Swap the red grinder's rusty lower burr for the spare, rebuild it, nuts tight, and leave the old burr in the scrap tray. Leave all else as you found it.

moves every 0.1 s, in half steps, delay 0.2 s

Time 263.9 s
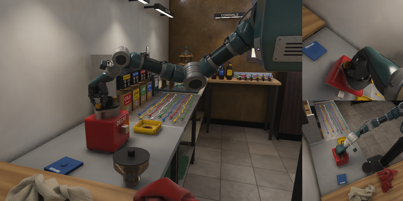C514 R443559466501600500406501534017t511523624i515568625m507543574r491540566l479539560e544531475

R534500518
R526500547
R501500547
R480500523i500495499
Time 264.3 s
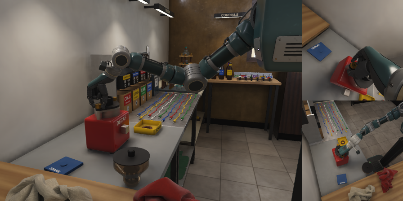C514 R447559464500600500406500533017t515526624i515572626m507543574r491540566l479539560e548533477

R469498479
R476500447i500499500
R502498450
R524498472
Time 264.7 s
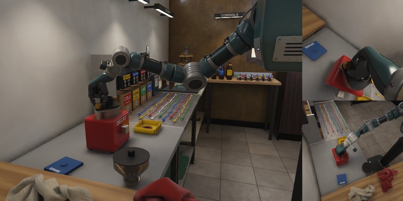C514 R444559468501600500406501534015t514525624i515568625m507543574r491540566l479539560e545531476

R535500516
R526498547
R503500547
R480500523i500495499
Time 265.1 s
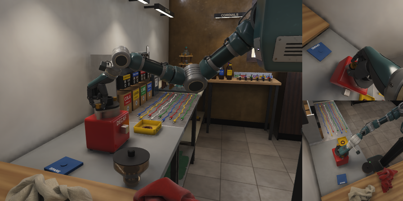C514 R446559462500600500406500533016t515525624i515570626m507543574r491540566l479539560e546533475

R469498479
R476498447e472490476
R502498450i500501500
R523498470
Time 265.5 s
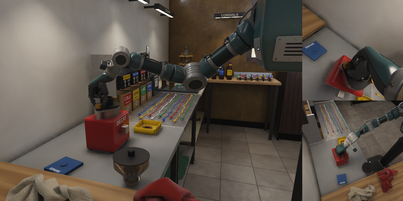C514 R444559468501600500406501534015t514525624i515567625m507543574r491540566l479539560e545532476

R525500489
hold
Ri500499500
Ri500499500
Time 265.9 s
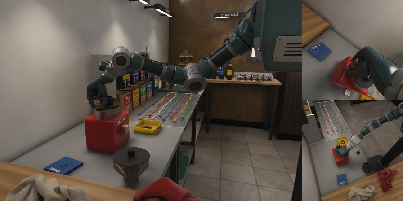C514 R446559461500600500406500533015t515526624i515569625m507543574r491540566l479539560e546533475

R503498503
R511498525
R516498548
R501500547
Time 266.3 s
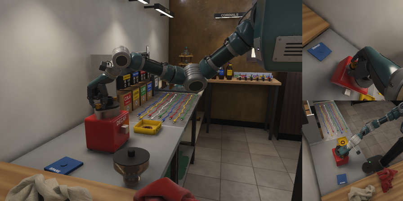C514 R446559461500600500406500533015t515526624i516568626m507543574r491540566l479539560e546533476

R482500523i499495499
R469498479i500498500
R476498447i500499500
R502498450i500501500
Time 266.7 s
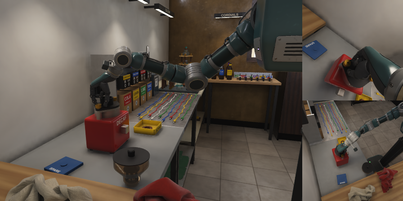C514 R445559469500600500406500534015t515526624i515568625m507543574r491540566l479539560e545531476

R524498472t505505500
R535500516
R526500547t500501500
R501500547i500498500
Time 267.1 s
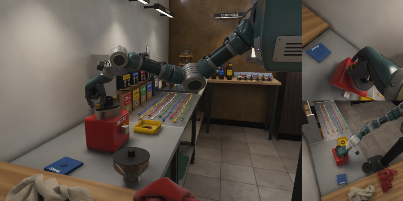C514 R446559461500600500406500533015t515526625i515568625m507543574r491540566l479539560e546533475

R480500523i500495499
R469498479t500499500i500498500
R476500447
R502498450
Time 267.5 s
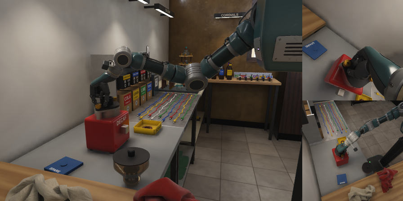C514 R445559469500600500406500534014t515526625i515568625m507543574r491540566l479539560e545531476

R524498472t505505500
R535500516
R526498547e524498536
R501500547
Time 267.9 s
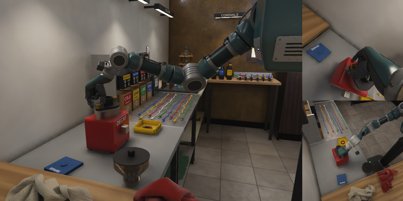C514 R446559461500600500406500533015t515525625i515568626m507543574r491540566l479539560e546533475

R480498523i500495499
R470498477t500499500
R476498447
R502498450
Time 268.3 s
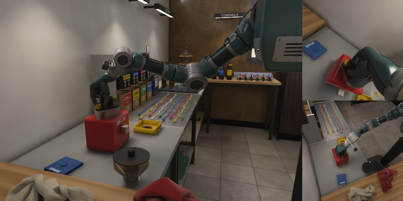C514 R445559469500600500406500534014t515526625i515568625m507543574r491540566l479539560e545531476

R524498474t505505499
R534500518
R527500545t500501500
R508500539
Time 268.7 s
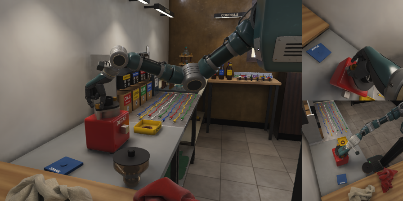C514 R445559461500600500406500533015t515525625i515567625m507543574r491540566l479539560e545533474

R493500515i499495499
R486498487
R488500479500494500500
R494498485500458500500
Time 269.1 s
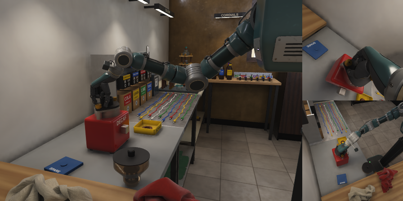C514 R446559467500600500406500534015t515526625i515568625m507543574r491540566l479539560e546532477

R500498494500418500500
R504498501500398500500
R502498501499400502500
R499496497499436504500
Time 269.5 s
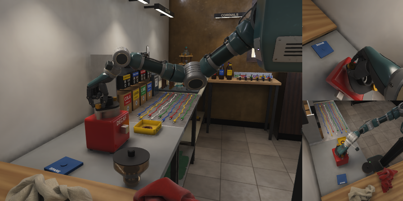C514 R445559465501600500400501496014t515526625i515568625m507543574r491540566l479539560e547529482

R501496496499476502500
hold
hold
hold
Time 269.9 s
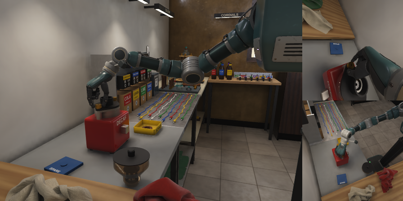C514 R445559465500600500409500459015t515526625i515568625m507543574r491540566l479539560e545526483

R501500498500500500500
Rt500506500i500496500
hold
Ri500495500
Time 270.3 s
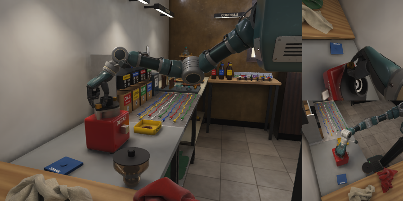C514 R445559465500600500409500459013t515527625i515567625m507543574r491540566l479539560e545526483

Rt500504498i501496499r500500499
Rt501511497i502490497m500500497r500500497l500501498
Rt502517494i503484494l501500497
Rt501517495m500500497r500500497l501500497
Rt501518494i502484495m500500497r499500497l501500497
Rt501512497i502489497m500500497
Rt501507498i501493499m500500497r500500497l500500498
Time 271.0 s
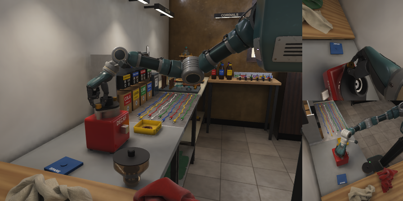C514 R445559465500600500409500459009t515530624i515565625m507543571r491540563l479539557e546526483

Rm500500497r500501497l500500498
Rt501508498i501492498m500500497l500500498
Rm500500497r500501498l500501498
Rr500501498
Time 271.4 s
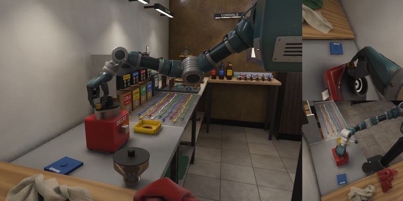C514 R445559465500600500409500459010t515529624i515565625m507543567r490541559l479539554e546526483

Ri501493498m500501498l500501499
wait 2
R503498497500540500500
R503500497500582500500
R503498497500604500500t502509498i501492498r499501499l500501499
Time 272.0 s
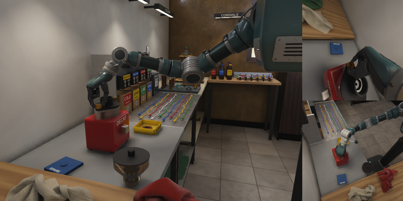C514 R445559465500600500409500459011t515529624i515565625m507544564r490542557l478541552e546526483

R503500499500608500500t503510498i501490498m500501499
R502500501503610499500t503511497i501488497
R502500501503610499500t505513496i502487496
R503500499503610499500t505514496i502485495
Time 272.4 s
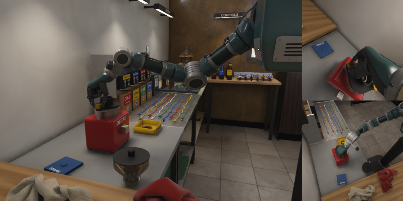C514 R445559465500600499406500533009t513530624i516565625m507545563r490542556l478541551e545532475

R504500499500604500500t506516495i502484495
R505500497502570501500t507517495i501485495
R505498497503530499500r500501499
Rt510516495
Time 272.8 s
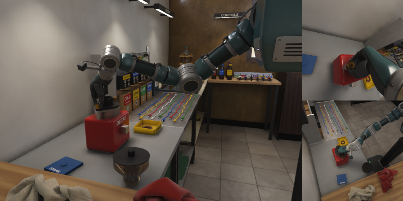C514 R445559465500600500453500588009t511531624i516564625m507545563r489542556l478542551e535531461

hold
Rt509513496i501488496
R503498499t503505499i500495499
R501496496t499500500i500501500
